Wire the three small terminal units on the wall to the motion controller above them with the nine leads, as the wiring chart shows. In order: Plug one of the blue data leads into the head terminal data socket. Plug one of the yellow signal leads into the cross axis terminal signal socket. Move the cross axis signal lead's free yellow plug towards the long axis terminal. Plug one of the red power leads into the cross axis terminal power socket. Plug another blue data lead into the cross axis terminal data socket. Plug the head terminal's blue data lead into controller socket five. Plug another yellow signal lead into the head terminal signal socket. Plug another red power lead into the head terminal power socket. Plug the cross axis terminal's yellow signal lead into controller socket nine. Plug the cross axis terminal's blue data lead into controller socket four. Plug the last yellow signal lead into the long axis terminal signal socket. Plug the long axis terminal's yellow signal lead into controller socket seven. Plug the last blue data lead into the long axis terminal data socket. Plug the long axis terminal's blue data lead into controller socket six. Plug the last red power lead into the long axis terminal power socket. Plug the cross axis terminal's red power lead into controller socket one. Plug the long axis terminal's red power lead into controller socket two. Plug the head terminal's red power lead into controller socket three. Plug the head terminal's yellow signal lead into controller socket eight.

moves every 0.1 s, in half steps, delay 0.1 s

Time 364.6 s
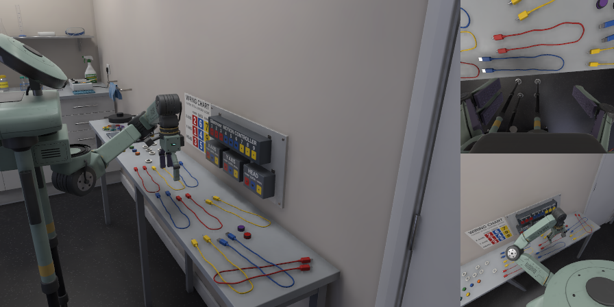C520 R446628545500600500541500409120e407605617

hold
R500494500
R500480500e500480500
R500464500e500462500
R500452500e500452500
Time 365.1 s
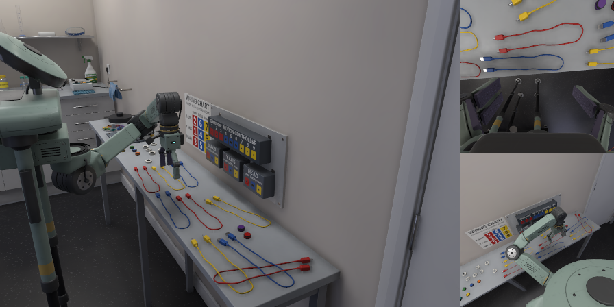C520 R447625545500600500541500409120e407603617

R500456500e500456500
R500464500e500462500
R500480500e500476500
R500494500
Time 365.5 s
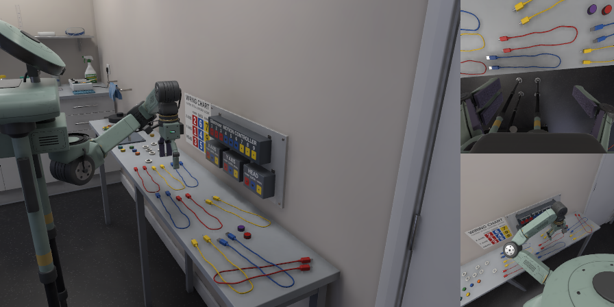C520 R446617545500600500541500409120e407594617

hold
hold
hold
hold
B500497500
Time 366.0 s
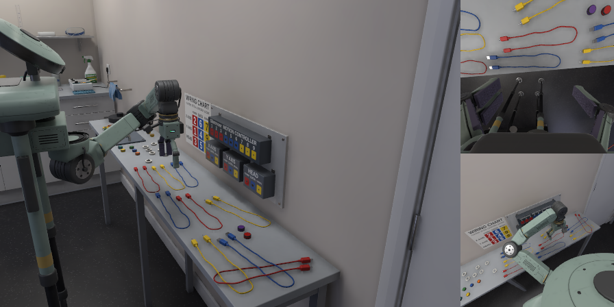C520 R446616545500600500541500409120e407593617

B501492500
B502484500
B503477500
B503471500
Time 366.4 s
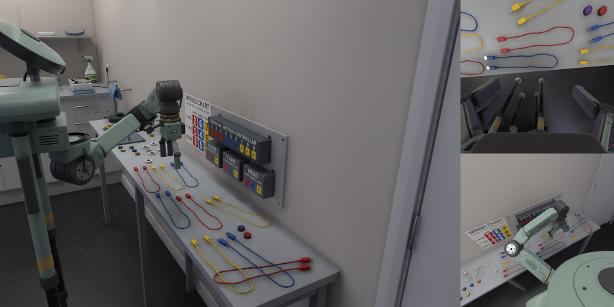C520 R449616542500600500541500409120e408593614

B503466500
B504462500
B505459500
B505459500
